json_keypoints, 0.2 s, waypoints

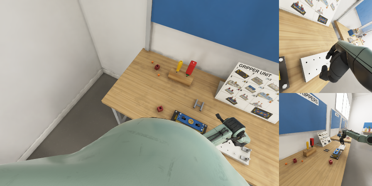R 380 -462 95, -23 -1 -97, 36 -93 -8, 16, tips 22 32 128, 23 81 131, 8 53 89, -13 48 80. Base. Camera 96 16 942, 49 12 -86, 24 -97 0
{"arm": {"points": [407.5, -460.9, 211.5, 373.9, -444.8, 96.0, 386.9, -478.5, 93.3], "thumb": [21.8, 31.7, 128.5], "index": [22.8, 81.1, 130.8], "middle": [8.2, 52.9, 89.4], "ring": [-13.3, 48.2, 79.6]}, "base": [0.0, 0.0, 0.000]}

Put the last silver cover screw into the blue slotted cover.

{"arm": {"points": [372.6, -509.6, 201.7, 336.2, -507.4, 85.9, 360.7, -534.3, 83.4], "thumb": [21.8, 31.5, 128.5], "ring": [-13.3, 48.2, 79.7]}, "base": [-1.0, 0.0, 0.001]}
